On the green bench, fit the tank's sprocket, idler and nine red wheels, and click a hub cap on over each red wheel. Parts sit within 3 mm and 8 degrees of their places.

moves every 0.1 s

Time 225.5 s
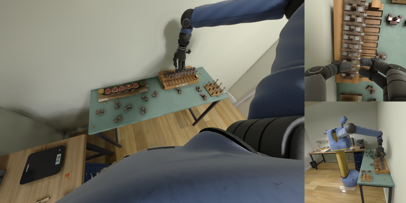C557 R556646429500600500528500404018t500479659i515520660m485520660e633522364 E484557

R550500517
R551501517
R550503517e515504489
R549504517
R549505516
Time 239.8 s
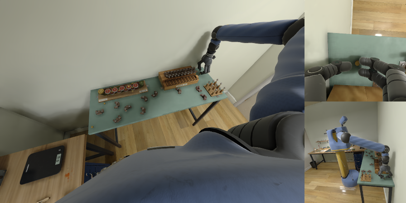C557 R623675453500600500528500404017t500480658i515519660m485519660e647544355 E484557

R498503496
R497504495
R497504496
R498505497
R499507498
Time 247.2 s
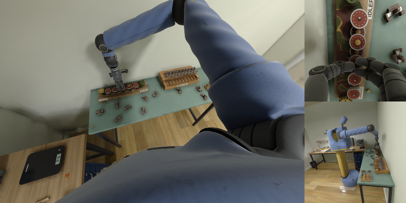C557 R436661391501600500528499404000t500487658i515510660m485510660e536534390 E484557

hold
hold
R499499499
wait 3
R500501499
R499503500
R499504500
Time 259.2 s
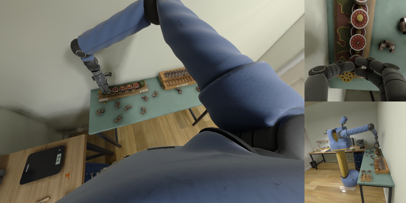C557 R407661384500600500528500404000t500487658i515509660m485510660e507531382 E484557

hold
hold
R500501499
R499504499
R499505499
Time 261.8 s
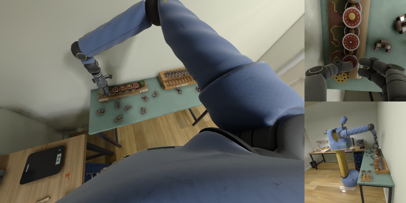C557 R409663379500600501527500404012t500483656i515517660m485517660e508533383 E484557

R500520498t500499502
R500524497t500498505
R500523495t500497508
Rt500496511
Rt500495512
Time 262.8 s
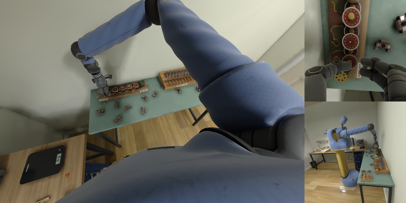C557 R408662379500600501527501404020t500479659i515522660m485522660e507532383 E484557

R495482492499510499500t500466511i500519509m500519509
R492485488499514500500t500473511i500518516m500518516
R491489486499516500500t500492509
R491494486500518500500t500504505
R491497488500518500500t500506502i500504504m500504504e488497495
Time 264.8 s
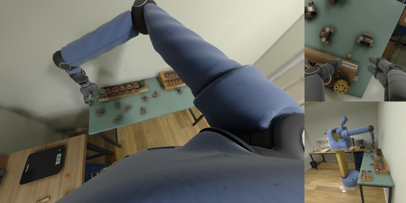C557 R395665360501600500413500450072t500452677i515547678m485546678e494538377 E484557

R498515496500515500500e493506497
R499511498500510500500
R500509498500505501500
R500503499500502501500
hold
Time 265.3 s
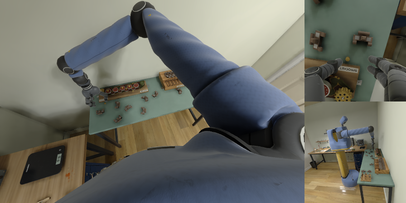C557 R394670359500600499407500463072t500452677i515547678m485546678e493542377 E484557

hold
hold
hold
R489506496
R480513494
R484514494
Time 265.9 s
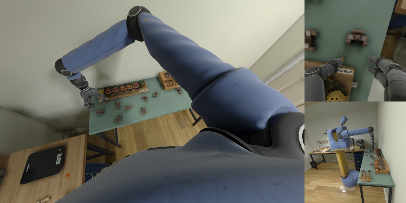C557 R389674358500600499407500462072t500452677i515547678m485546678e488545375 E484557

R494508498
R501503496
R504502494
R504502493
R504502493
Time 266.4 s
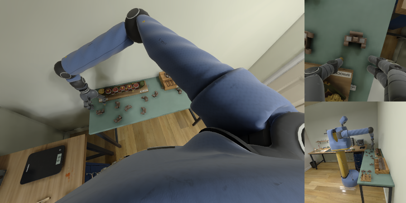C557 R390675356501600500407501462072t500452676i515547678m485546678e487546374 E484557

R503502494
R501502497t500499501
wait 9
Rt500499501
hold
hold
hold
hold
hold
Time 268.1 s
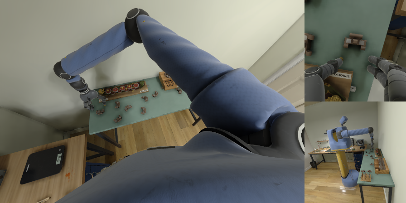C557 R390675355501600500407501462072t500452677i515547678m485546678e486546374 E484557

hold
hold
hold
Rt500499500
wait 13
Rt500499501
hold
hold
hold
hold
hold
Rt500499500
hold
hold
R501501500
R501498499
R501495499t500504494i500496493m500496493
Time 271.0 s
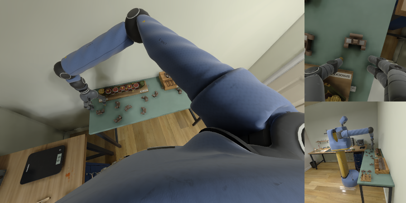C557 R390675355501600500407501462073t500452677i515547678m485546678e487546374 E484557

R504495501t500509489i500488482m500488482
R507496502t500512483i500489483m500489484
R509498502t500511488i500490490m500490490
R509498502t500507493i500490497m500490497e508497504
R510499503t500504498i500489499m500489499
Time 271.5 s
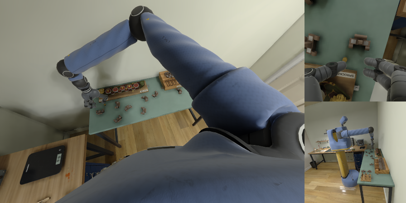C557 R394673356500600499407500462040t500468659i515530660m485530660e491544376 E484557

R512499503t500503500i500489500m500489500
R512498503t500505500i500495500m500495500
R510500502t500508500i500496500m500496500
R509500502t500505500
R507500502t500504500
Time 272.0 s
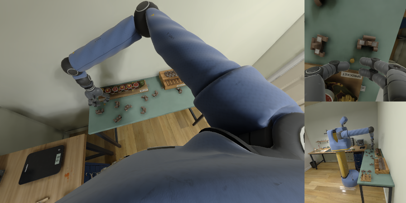C557 R399672358500600499407499462023t500474659i515520660m485520660e496542379 E484557

R506500501t500504500
R505501501t500501500i500499500m500499500
R504501500t500501499i500498499m500498499
R503501500i500499500m500499500
Rt500502500i500501500m500501500
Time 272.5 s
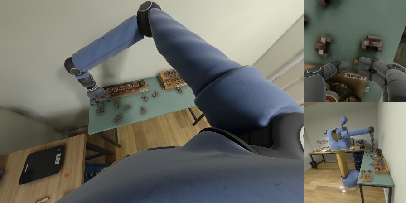C557 R402673359500600499407500462018t500478658i515518660m485518660e499542380 E484557

R501501499
hold
R500500499
hold
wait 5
R499502499
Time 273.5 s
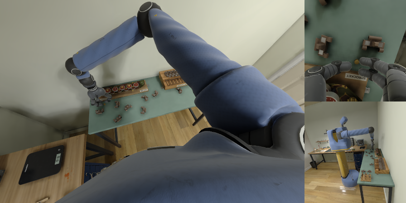C557 R402673359500600499407500462018t500479658i515519660m485519660e499543380 E484557

R498504499
R498505498
R498504499
R499506499
R499508499
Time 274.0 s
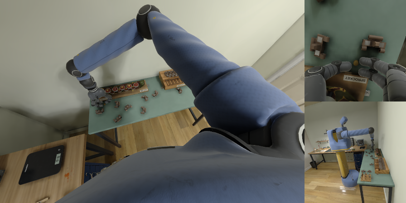C557 R402676359500600499407500462018t500479658i515519660m485519660e498545380 E484557

R499508499
R500507499t500504500i500496500m500496500
R500505499t500505500i500495500m500495500
R500502499i500495500
R500501499t500503500i500495500m500495500
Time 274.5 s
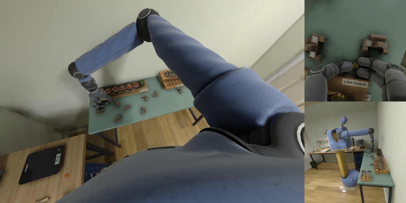C557 R401680359500600499407500462009t500484658i515515660m485515660e497548380 E484557

Rt500503500i500495500m500496500
Ri500496500m500496500
Rt500503501i500496501m500496501
Rt500498501i500496501m500496501
Rt500499500i500501500m500501500
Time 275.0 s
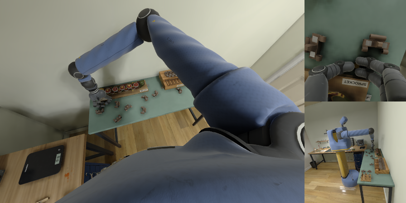C557 R401679359500600499407499462001t500486659i515510660m485510660e497548380 E484557

Rt500501499i500500499m500500499
Ri500500499
R500499499i500499500m500499500
R500498499t500502500
R500495499
R501485500501496500500
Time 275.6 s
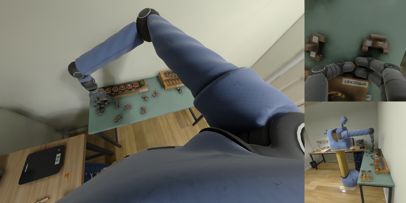C557 R401679359500600499407500462001t500486658i515510660m485510660e498547380 E484557

R502476502501491500500t500502499i500498499
R504475505500487499500e504476501
R506479508499484499500
R507483510500482500500
R508486511500481500500
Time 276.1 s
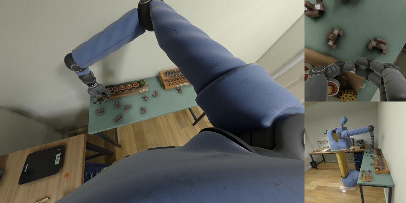C557 R404668363500600500420500440001t500487658i515510660m485510660e501536381 E484557

R508488511500481499500
R508489511500482499500
R507490510500482500500
R507490510500481500500e505485500
R508492510500481500500e503485499
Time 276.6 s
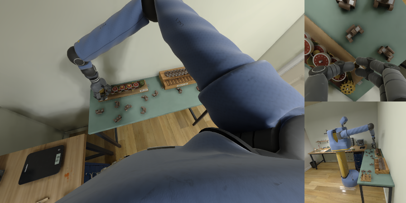C557 R408663368500600500442500418001t500487658i515510660m485510660e505527381 E484557

R508492510500482500500
R507492510500482500500
R508492511500482499500
R508493512500482500500
R508494512500481500500
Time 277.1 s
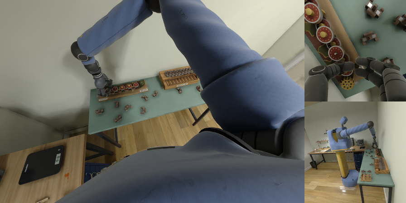C557 R413659375500600500477500403001t500487658i515510660m485510660e508520381 E484557

R509494513500481500500
R509494512500482500500e505488499
R510495514500482500500
R511497515500482499500
R511500516500483500500
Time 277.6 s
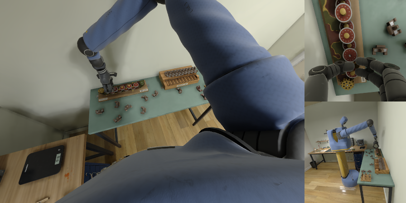C557 R418657383500600500512500401001t500487658i515510660m485510660e512514381 E484557

R511503514500485500500
R507505509501491500500
R502505503501495500500
R500503499
hold
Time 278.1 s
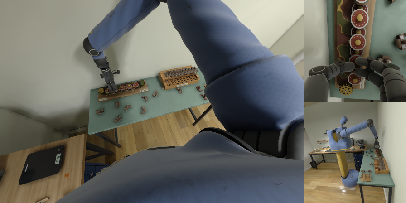C557 R422660387500600500528500404001t500487658i515510660m485510660e513513381 E484557

hold
hold
R499499499
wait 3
R499502499
R499504499
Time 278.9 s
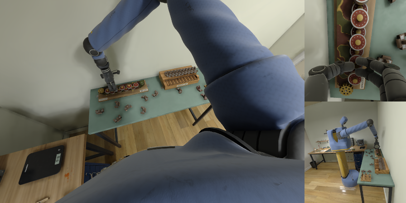C557 R422660388500600500528500404001t500487658i515510660m485510660e513514381 E484557

R499505499
R499504499
R499503499
R500502499
R499501499
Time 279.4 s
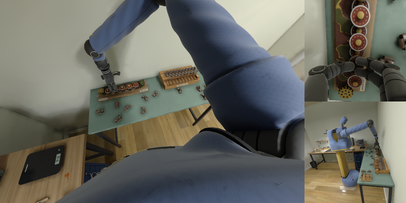C557 R422663388500600500528500404000t500487658i515510660m485510660e513516381 E484557

R499500499
hold
hold
Rt500501500i500499500
R499498499t500498500i500503500m500503500
Rt500495500i500506500m500506500
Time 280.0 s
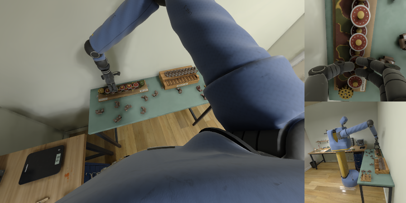C557 R421663388500600500528500404003t500486658i515511660m485511659e512516381 E484557

R500498499t500495500i500507500m500507500
R500495499
R500492498
R500491496
R501492493
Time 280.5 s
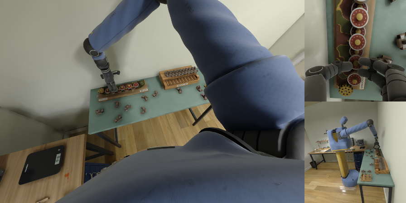C557 R422660387500600500528500404013t500482658i515517660m485517660e513514381 E484557

R502495490e500496499
R502498488
R502502490
R501505495
R500510498
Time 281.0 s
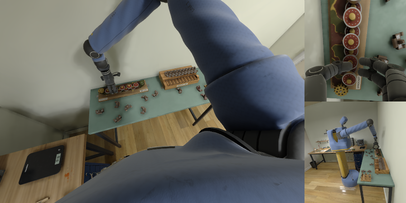C557 R423661383500600500528500404013t500482658i515517660m485517660e514513381 E484557

R499514499
R500519498t500499502
R500523496t500498504
R500522495t500496508
Rt500496511
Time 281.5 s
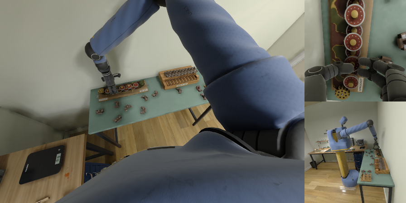C557 R422664386499600502527502404009t500485649i515517659m485517659e512516383 E484557

R501519493t500495512i500500501m500500501
Rt500494513
R501516492t500488515i500504501m500505501
R501503492t500486516i500505501
R502488493t500481517i500508501m500508501e502491498
R504481498t500472513i500513500m500513500
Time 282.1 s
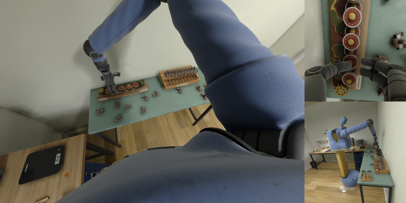C557 R423659384500600501528501404027t500474663i515523660m485523660e514513381 E484557

R509479503t500469508i500512500m500512500
R522481507t500489499
R535485511t500504495
R543491515t500510494e537490506
R545496517t500507495e537494506
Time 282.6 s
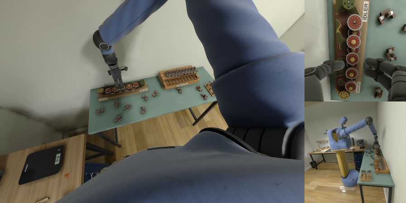C557 R437653388500600501528501404051t500460662i515534660m485534660e528506383 E484557

R544499517t500504497e538498506
R543503516t500502498e542508508
R541506515e544519510
R537508513
R527510510
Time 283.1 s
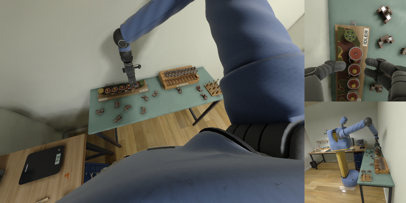C557 R461656398500600500528500404047t500465659i515534660m485534660e550509386 E484557

R516510505
R507508502
R502505500
R500502499
hold
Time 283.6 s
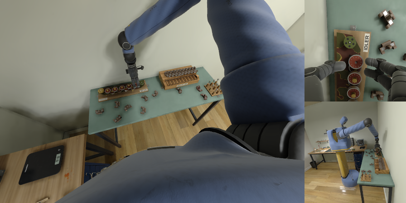C557 R464660399500600500528500404047t500465659i515534660m485534660e554512387 E484557

hold
hold
hold
R499504498
R500509498
R500511499
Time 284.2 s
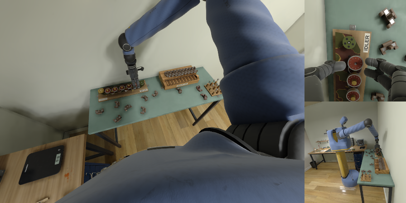C557 R464662399500600500528500404047t500465659i515534660m485534660e553513387 E484557

R500510499
R500507498
R499504499
hold
hold
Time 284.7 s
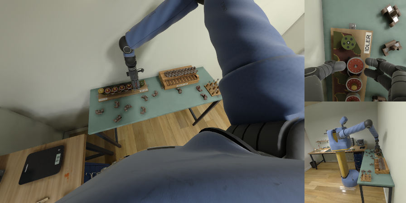C557 R464666399500600500528500404047t500465659i515534660m485534660e552516388 E484557

Rt500503500i500495500m500495500
R500499499t500504500
Ri500495500m500495500
Rt500506500i500495500m500495500
Rt500501500i500499500m500499500
Rt500502499i500498499m500498499
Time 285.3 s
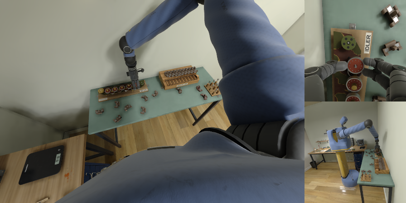C557 R464666399500600500528500404038t500469659i515529661m485529661e553516388 E484557

Rt500505498i500496498m500496498
Rt500506497i500495498m500495498
hold
Rt500507497i500495498m500495498
hold
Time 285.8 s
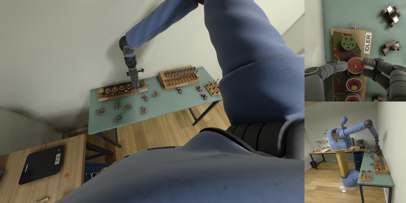C557 R464666399500600500528500404036t500470658i515528660m485528660e553516388 E484557

Rt500506498
hold
hold
R499497499
R499496499
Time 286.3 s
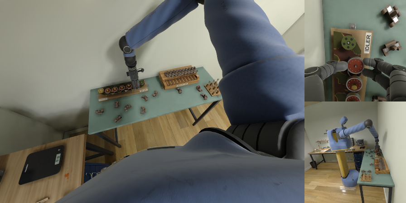C557 R464665399500600500528500404036t500470658i515528660m485528660e553516388 E484557

R500493499
R500491499
R499490498
R499489498
R499488497500503500500e500493498
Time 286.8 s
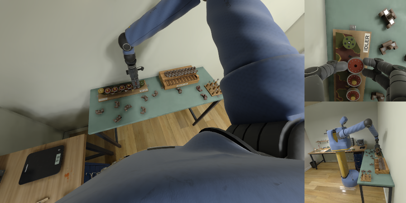C557 R464661399500600500527500404036t500470658i515528660m485528660e554514387 E484557

R498488496500506500500e501496499
R496490494500510500500e501500500
R496493492500513500500e501504501
R496496490500516500500e500505501
R496497488501518500500
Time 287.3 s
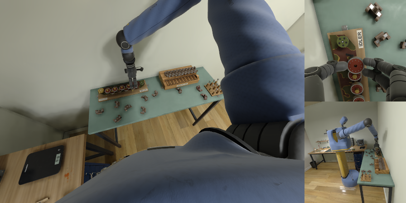C557 R463657395500600501504501400036t500470658i515528660m485528660e554512387 E484557

R495497487501518500500
R495498488501518500500
R495500488501519500500
R494500488501518501500
R495501488501518501500
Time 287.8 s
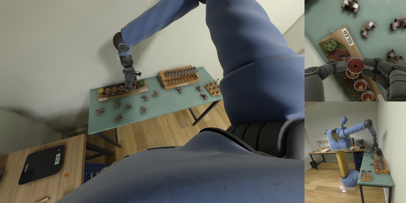C557 R460657389500600503470502405036t500470658i515528660m485528660e554516388 E484557

R495501488501518501500e499508502
R494501488501518501500e498508502
R493502488501518501500e496509502
R494503489501518501500e496510502
R493504490501518501500e495511502
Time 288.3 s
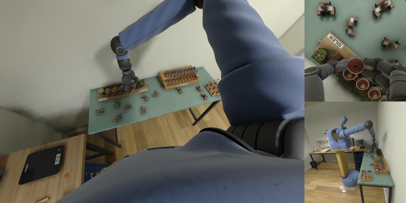C557 R458659385499600504442503419036t500470658i515528660m485528660e552520389 E484557

R493505491501518501500e495511502
R493506492501518502500
R492508492501518502500
R492511493501518502500
R491513496501517501500
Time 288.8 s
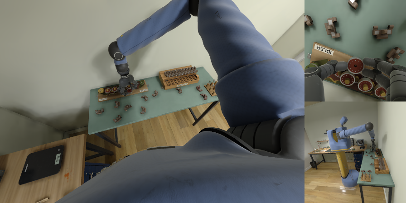C557 R453664381498600507416502446036t500470658i515528660m485528660e549526390 E484557

R492515497501516501500
R493516499501513501500e494517502
R494516500501509501500e493513501
R496511501501505501500e497511501
R497506501e500509501
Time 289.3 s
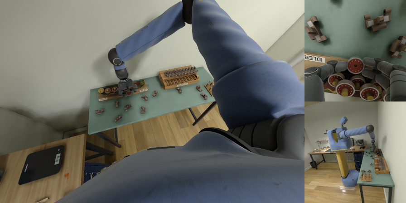C557 R450672381498600508407501462036t500470658i515528660m485528660e545534391 E484557

R499502500e502506501
R500501499500500500500e499503500
hold
hold
hold
hold
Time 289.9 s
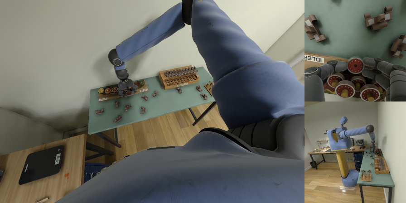C557 R450673381498600508407501462036t500470658i515528660m485528660e545534391 E484557

R499501500
R499503501
R498504501500501500500
R498504502
R499504502
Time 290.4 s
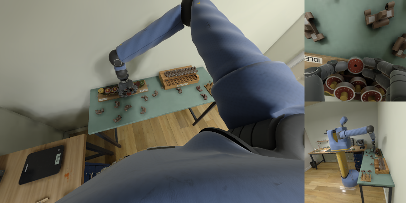C557 R450675382498600508407501463036t500470658i515528660m485528660e545536391 E484557

R499503501
R499501500
R499500499t500505498i500496499m500496499
Rt500502500i500499500m500499500
Rt500499500i500501500m500501500
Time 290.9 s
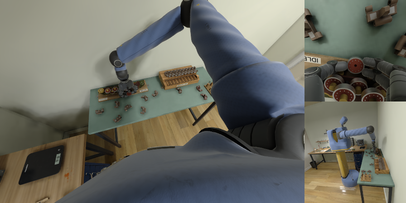C557 R450676383498600508407501463036t500470658i515528660m485528660e544537391 E484557

Rt500498500i500502500m500502500
Rt500496500i500503500m500503500
Rt500496500i500504500m500504500
Rt500498500
hold
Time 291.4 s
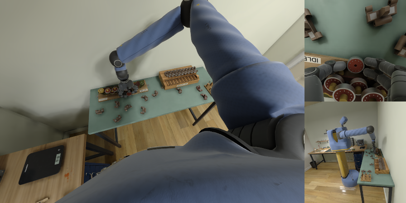C557 R450676383498600508407501463046t500465659i515533660m485533660e544537391 E484557

hold
R500498499
hold
R499496499
R499493498t500497503i500505505m500505505
R498490497t500493511i500514518m500513518
R497488496501500500500t500483517i500516515m500516515
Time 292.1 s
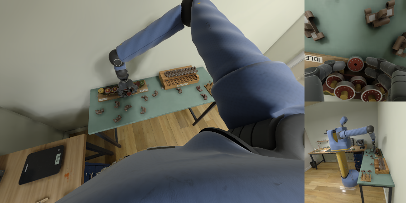C557 R450674383498600508407501463056t500462663i515540668m485540668e545536391 E484557

R497487496501500501500t500474513i500522509m500521509
R497489496502500501500t500471507i500524503m500525503
R497490496502500501500t500472501i500528501m500529501
R496491496503500501500t500474500i500523501m500523501
R496492497503500502500t500485500i500520499m500520499
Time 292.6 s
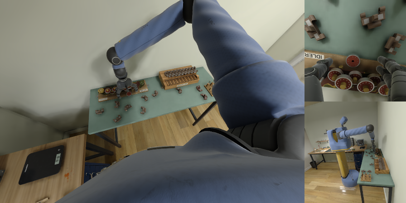C557 R448668381495599512407500463137t500419677i515578679m485578679e545533390 E484557

R496493496503499502500
R497494496504500502500t500497500i500505500m500505500e498494499
R496495496504500502500t500496499e497495499
R495497496504500503500e500501500
R495499496504500503500
